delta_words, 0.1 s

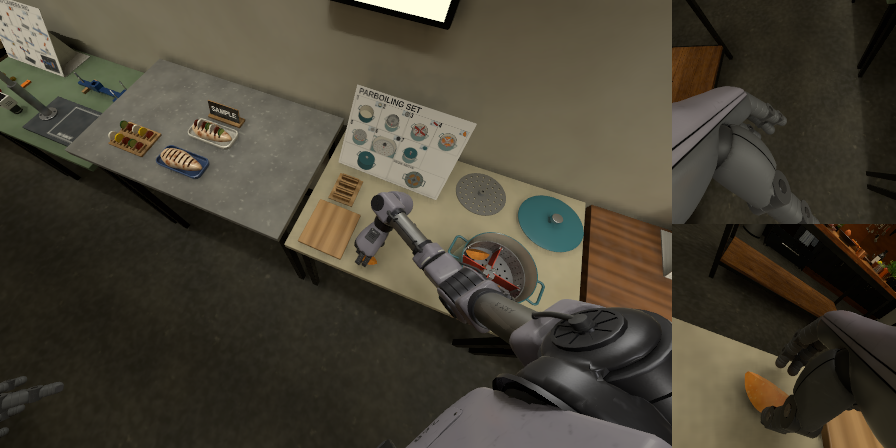R 112 895 279, -6 100 -7, -66 -9 -75, 45, tips 15 17 125, 23 77 126, 5 77 125, -11 40 66, -27 38 59. L -468 487 -63, 40 86 32, 90 -44 6, 96, tips 15 12 123, 26 -105 124, 5 -106 125, -16 -106 122, -40 -102 103. Base. Head -35 66. Camera 933, 0 91 41, 100 0 0

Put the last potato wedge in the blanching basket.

R down 11 tipaway 0 open 5t501497500i500503500m500502500r500500500l500500499 L right 0t500500500i500500500m500500500 B500500500
